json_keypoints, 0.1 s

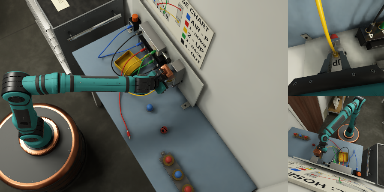R 752 -443 134, 74 -16 -65, 21 98 0, 26. Camera 160 -844 1600, 28 27 -92, 72 -69 2
{"arm": {"points": [663.1, -424.1, 212.0, 747.1, -465.3, 133.5, 756.7, -420.1, 133.6]}}

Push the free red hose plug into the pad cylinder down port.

{"arm": {"points": [659.2, -423.2, 216.4, 743.2, -464.4, 137.7, 752.8, -419.1, 137.9]}}
